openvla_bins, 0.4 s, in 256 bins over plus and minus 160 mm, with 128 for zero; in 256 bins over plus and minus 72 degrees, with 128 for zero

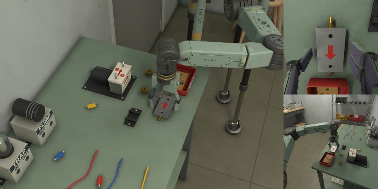R 83 32 1337, 2 66 75, -93 -26 25, 72. Base. Camera 1057, -2 -66 -75

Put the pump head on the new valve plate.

128 132 133 128 128 128 154 128 128 128
